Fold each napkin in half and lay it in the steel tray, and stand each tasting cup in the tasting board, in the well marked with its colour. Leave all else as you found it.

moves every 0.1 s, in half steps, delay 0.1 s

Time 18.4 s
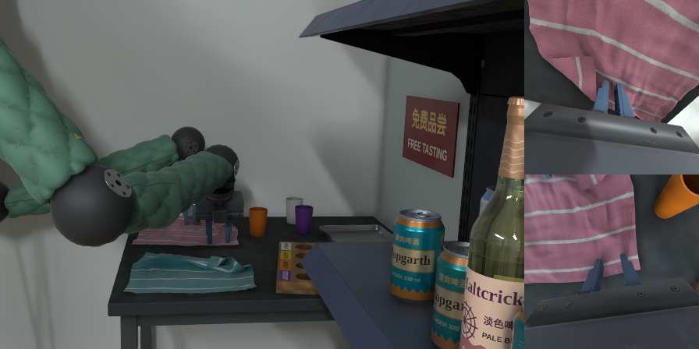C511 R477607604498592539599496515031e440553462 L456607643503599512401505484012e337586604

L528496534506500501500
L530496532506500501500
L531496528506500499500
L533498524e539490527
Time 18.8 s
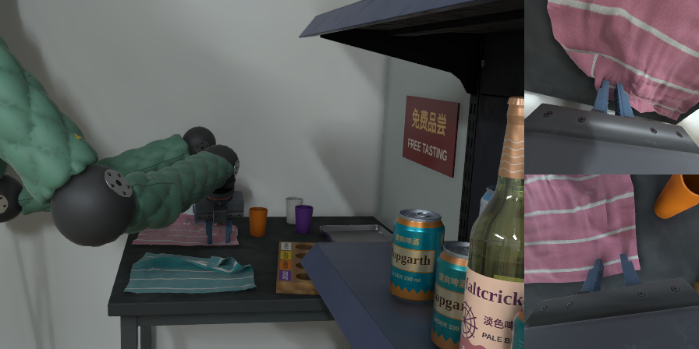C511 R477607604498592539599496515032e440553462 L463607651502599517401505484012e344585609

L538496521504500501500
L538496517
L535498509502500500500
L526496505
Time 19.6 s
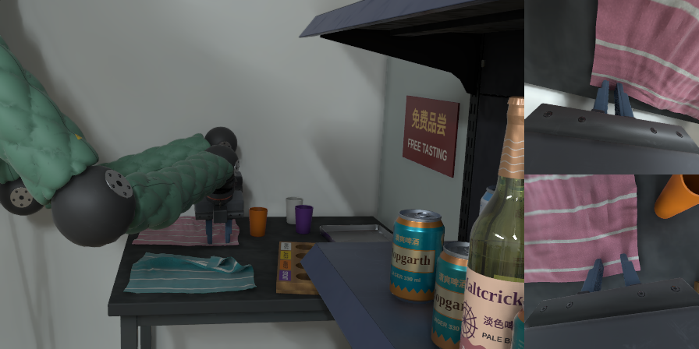C511 R477607604498592539599496515032e440553462 L475607657501598520401505484012e355582614

hold
R496494499498500498500 L494488497
R490482499494500497503 L488476496498500498508
R476470499488502496500 L474468495494502497500
R460466497481504493512 L459468493488504496523
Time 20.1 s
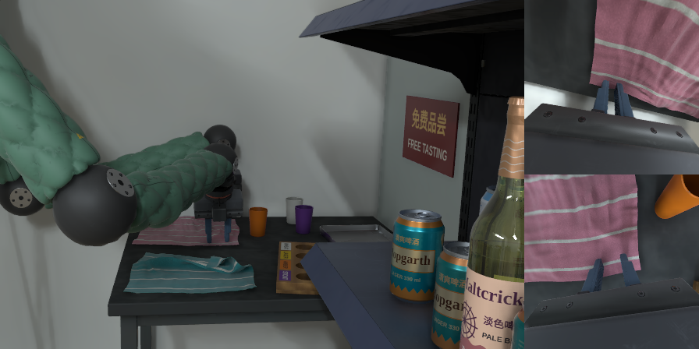C511 R476606604499593537599495515031e440552463 L474605656502598519401505484012e354582614

R448478495475506493500 L445480491485506494500
R444492495471508492509 L439494490485508494515e454510496
R442500495469510492500 L439504490485510494500
R448502495471510492503e498506548 L445504489485510494505
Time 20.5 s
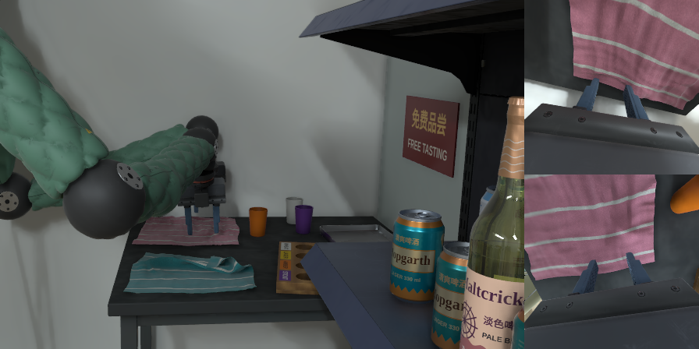C511 R466602603505598520599493512052e442551468 L463601654506599509401508488050e345584612

R462500497478508495500 L459504491488506496500
R476498495486504496500 L474500495492502499500
R488496496 L486498496496502499500
R492498497498500500500
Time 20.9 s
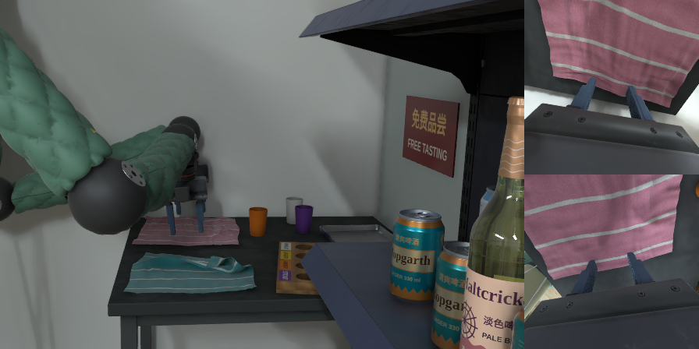C511 R458602602510599504599490507055e442552475 L454602653510600500401510492055e336586610

hold
R498498498 L498498498
hold
hold
L498496498
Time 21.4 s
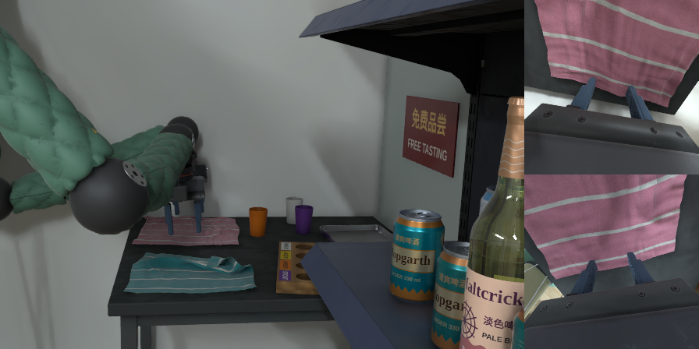C511 R457602602510599503599490508055e442552476 L453603653510600499401510493055e336586610

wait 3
L499496496
R501498496
hold
hold
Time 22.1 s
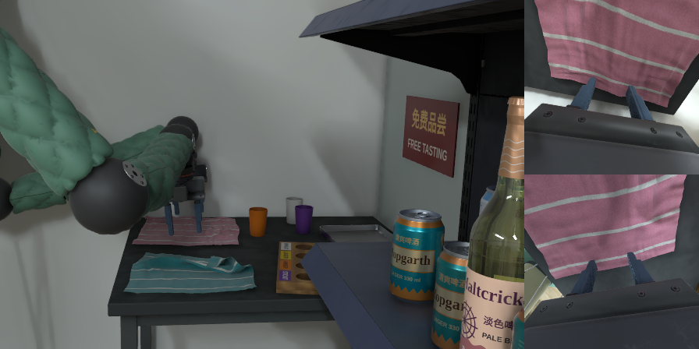C511 R457603602510599503599490508055e442552475 L453602653510600499401510493055e336586610

R498496498
hold
R499500496500500502500 L498498500500500502500
R499504492497502508500 L498502502501500506500
R502512488496502512500 L500512502501500510500
R504522488498502514500 L499524504500500512500
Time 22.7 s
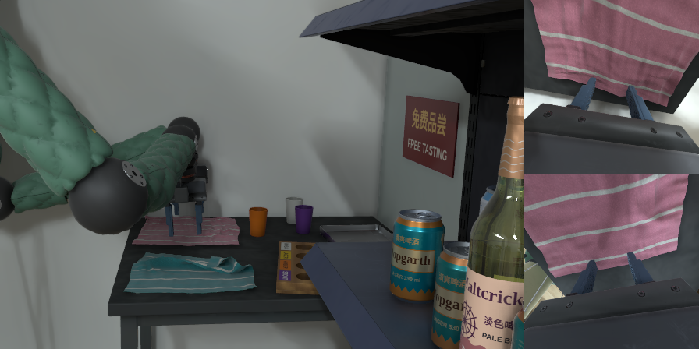C511 R457603601506600501600494507055e442552475 L453603653507600499400507493055e336586610

R504526488499500510500 L498526504500500512500
R499524494499500504500 L498524500501500506500
R497516496500500502489 L498514498502500500489
hold
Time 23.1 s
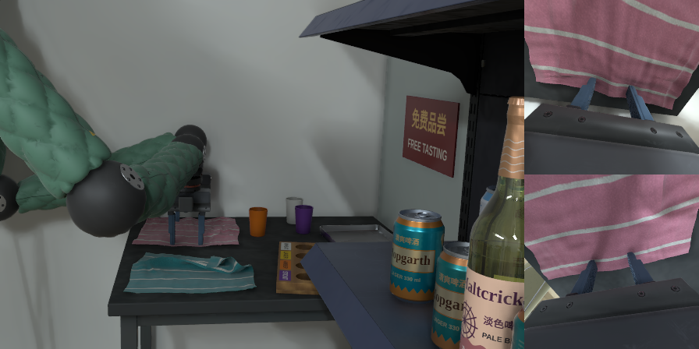C511 R458608600500600500600500507055e441553475 L453608654500600500400500493055e338586612

R496506498500498500490 L498506498500498500490
R498506498500498500490 L500506498498498500490
R500506498500498500490 L500506498498498500490
R500506498500496500490 L498506498500496500490
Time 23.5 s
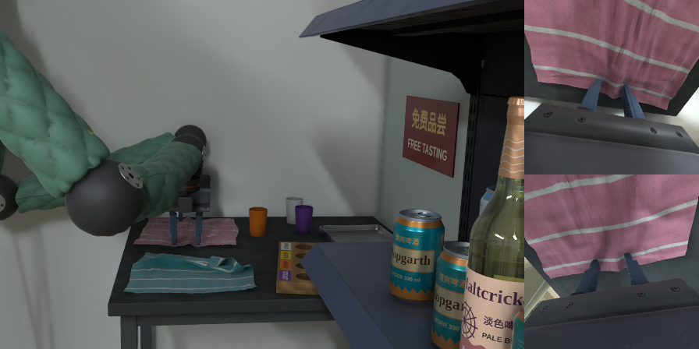C511 R458608600500600500600500508041e441553475 L453608654500600500400500492037e339585612

R498506498500496500490 L498506498500496500490
R498506498500498500490 L498506498500498500490
R498506498500498500490 L496506498500498500490
R498506498500496500490 L496506498500498500490
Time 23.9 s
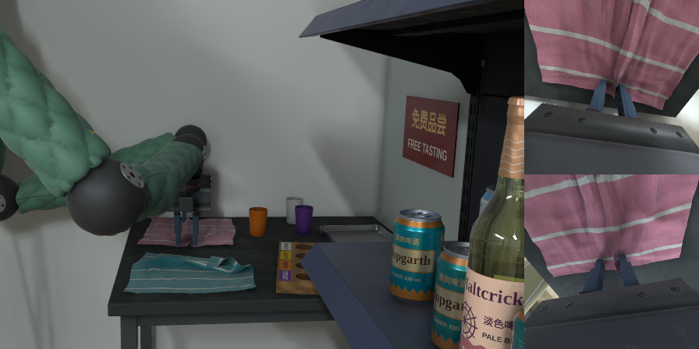C511 R458608600500600500600500510023e441552475 L454608654500600500401500490020e339586611

R496506498500498500490 L496506498498498500490
R498506498500500500490 L498506498498498500494
R498504498500500500493 L498504498500500500494
R496504498500500500494
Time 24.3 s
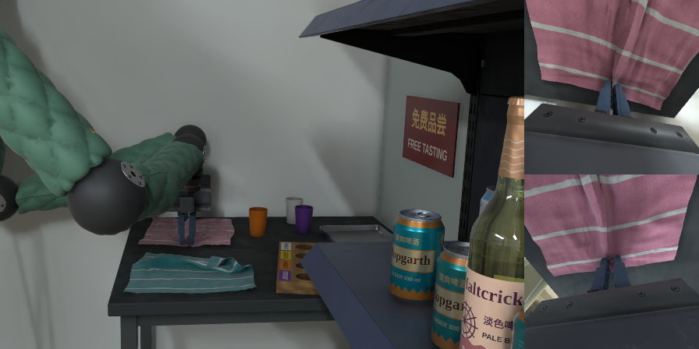C511 R458608600500600500599500511010e442552475 L453608654500600500401500488005e339586611

R496500499500500498495 L500500500500500498500
R496494499501500496500 L500492500501500494500
R498482498501500490500 L502482500502500488500
R500468498502500486500 L502470498502500484500
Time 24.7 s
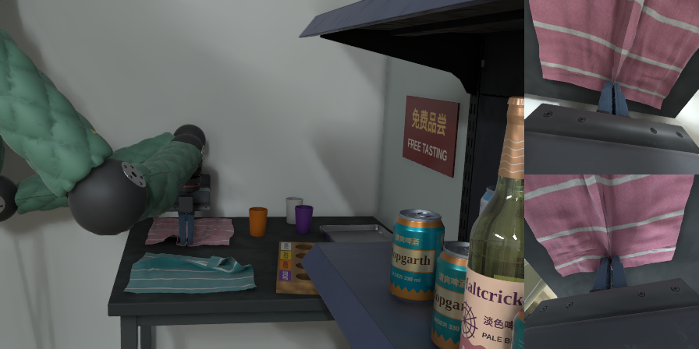C511 R458608600503600500599497511006e442552475 L454608654502600500401502489002e339586610

R500468498502500486500e504496499 L500468498502500486500
hold
hold
hold
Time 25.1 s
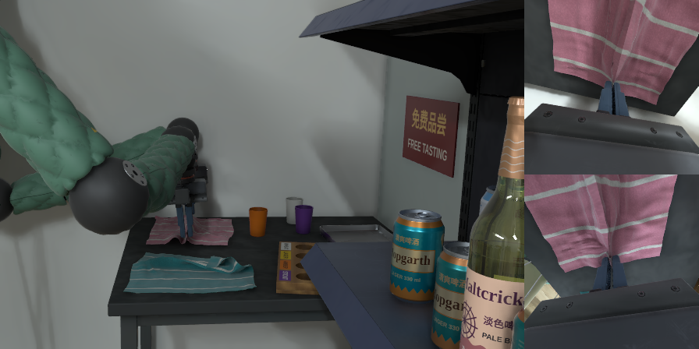C511 R458603600510599501599490511006e443551474 L454603654510600501401510489002e336586609

hold
hold
hold
R501488496500500498500 L500486498502500498500
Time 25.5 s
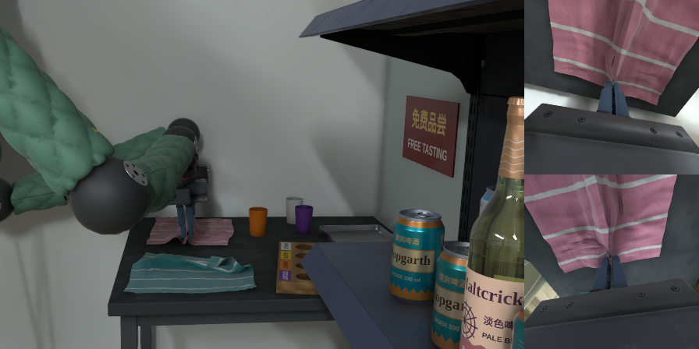C511 R459604600510600501599490511006e443551474 L454604654510600501401510489002e336586609

R504476497 L504476499502500496500
R511456495503498494500 L510456497503500494500e519494510
R517438494503498492500 L515438496503500492500e525494511
R521424493503500490500 L519422496503500490500e533494510
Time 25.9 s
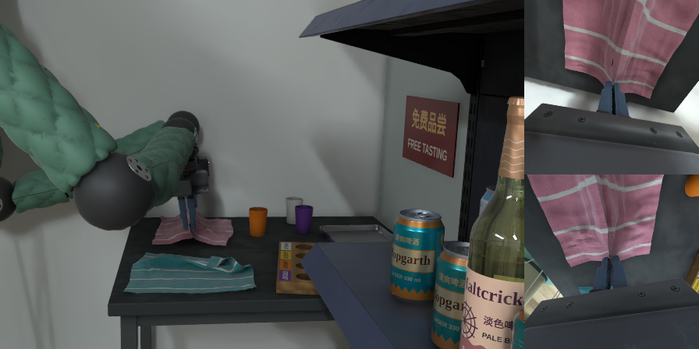C511 R461597600513599503598487511006e444550473 L456597654513599502402513489002e337586609

R525414493504502488500e553444493 L521414497504500488500e539492509
R527406493504500488500e560432492 L523406497505500489500e545490510
R531406492504500488500 L527406495505500489500e551488511
R539410491504500488500 L537410493504498488500e559486512
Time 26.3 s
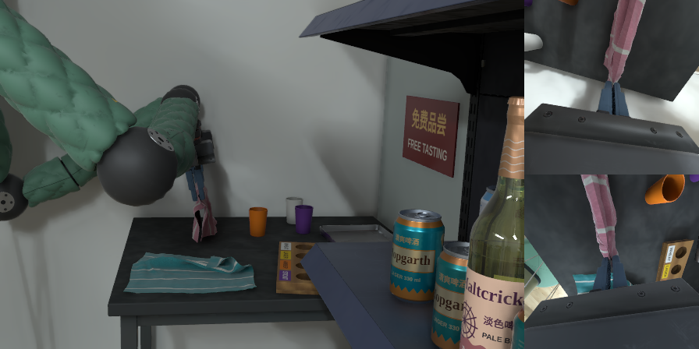C511 R466578599521598505597478511006e454539471 L461578653521598505403522490002e344585611

R552418489504500488500 L547418492504498488500
R568432487504500486500 L566430490506500487500
R583446484504498486500 L580446486506500487500
R593466484504498488500 L589468483504498488500
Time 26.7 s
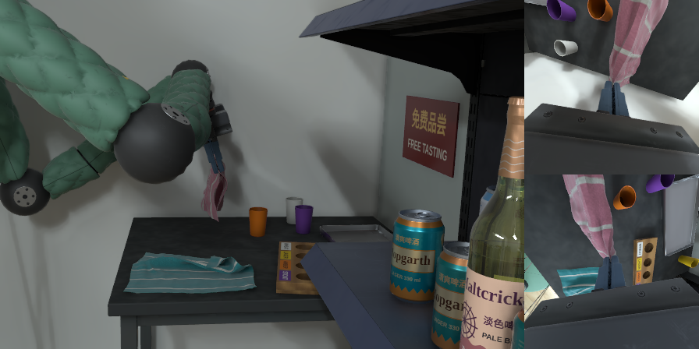C511 R480562597531595508594469510002e460530468 L474562651530595509406531490002e356581612

R599482482503500490500 L595482484504498488500
R599492484503500490500 L597490484504498488500
R599494484503498490500 L597494484503500490500e564474500
R599494483504498488500 L597496484503500490500e564472502
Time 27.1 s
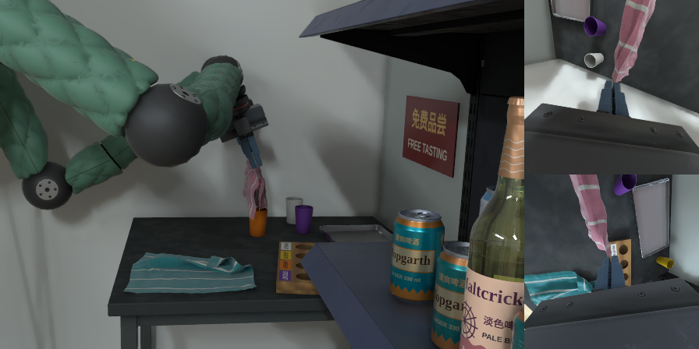C511 R502559593537592511592462510002e465523464 L495559648537592511408539489002e371577610

R597496484504498488500 L597496484504498488500e563470498
R601500485503498490500 L599498484502498488500
R603502485503498490500 L597504484503498490500
R601506485504500488500 L597508484503498490500
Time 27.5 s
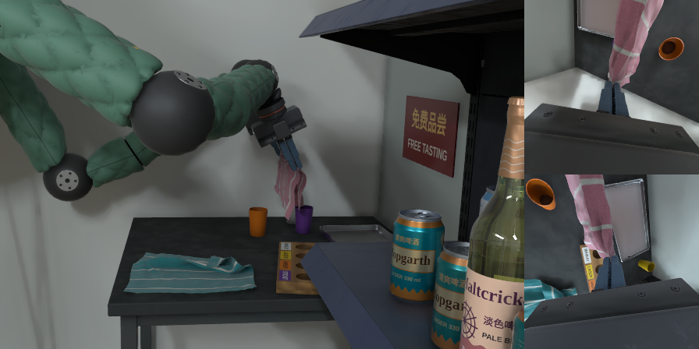C511 R524559590543589513589455510002e467518461 L517559645544589513411545489002e384571610

R601510483504500488500 L599510484504500488500
R599516484503498490500e503498521 L597516486504500488500
R597518486501498490500e503500527 L595520486502498488500
R597522484502500488500 L597522486502498488500
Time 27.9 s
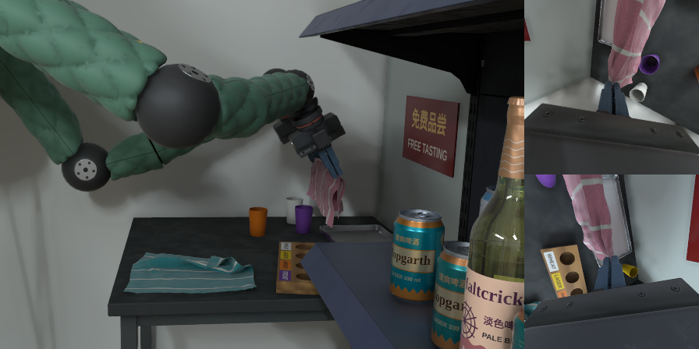C511 R547563586549585516585449510002e469515461 L539563641550585516415552490002e395564608

R597522484504500488500 L595524486503500490500
R595522486503498490500 L592524488503500490500e563448508
R594524488501498490500 L590524487502498488500e565442508
R594524488501500490500 L592524488502498488500e570434505
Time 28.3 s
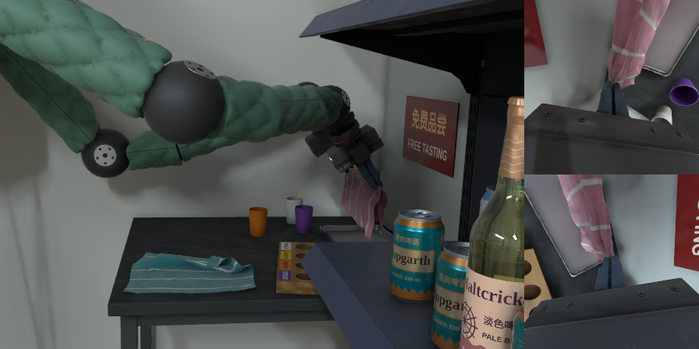C511 R569568583555581517581443510002e470514466 L561568638555581518419558490002e407555607

R590522487503500490500 L588522487503500490500
R576518488503498490500 L574520489503500492500
R564514490501498492500 L562514492501498492500
R541510495501500494500 L539508495
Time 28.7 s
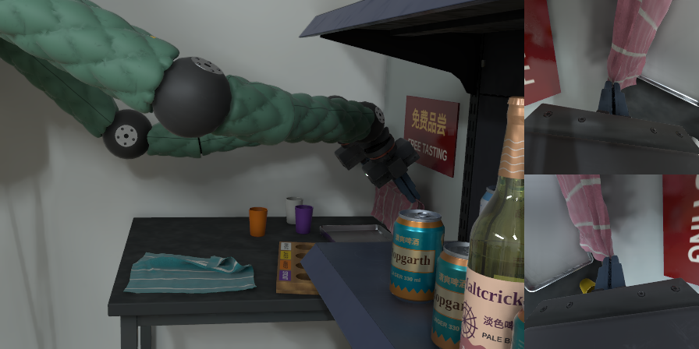C511 R587573580560578519578438509002e471513474 L578573635560578519422562491002e419543607

R521504497 L520504499501500496500
R506500499
hold
L496498501
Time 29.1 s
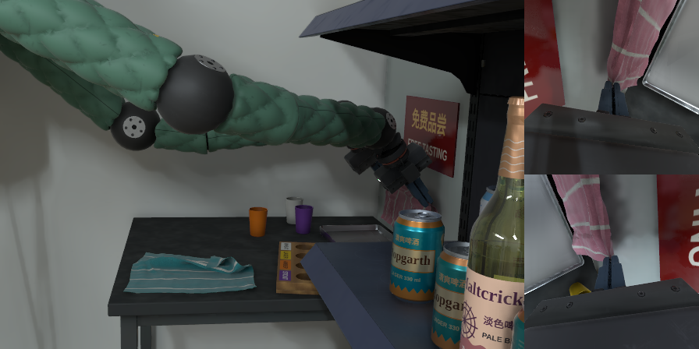C511 R594575579562576520576436509002e472512478 L585575634562576520424564490002e424538606

L498498502
hold
hold
hold
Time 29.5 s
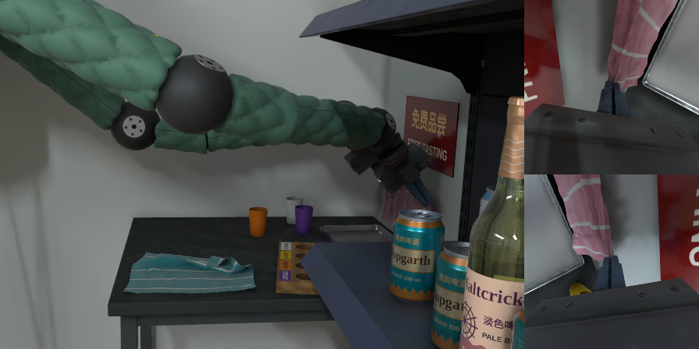C511 R594575579562576520576436509002e472512478 L585575634562576520424564490002e424537606

hold
hold
hold
hold
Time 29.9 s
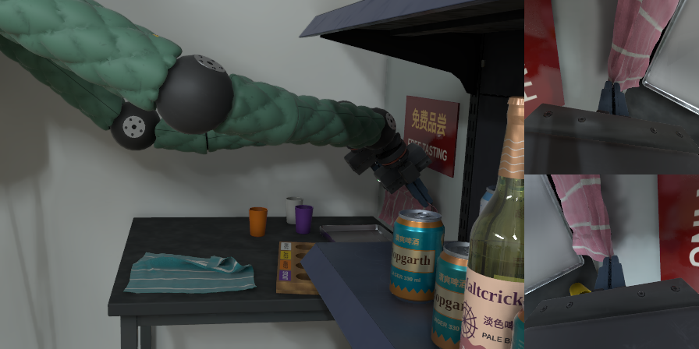C511 R594575579562576520576436509002e472512478 L585575634562576520424564490002e424537606

hold
hold
hold
hold
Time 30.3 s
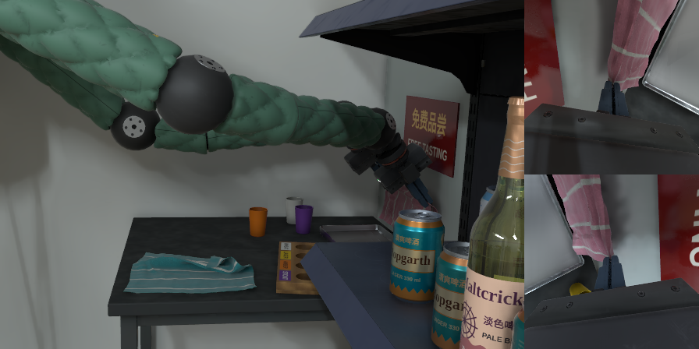C511 R594575579562576520576436509002e472512478 L585575634562576520424564490002e424537606

hold
R496504501 L496506501
R492516501 L492518501
R478532497 L480530499
R465538493 L466538496
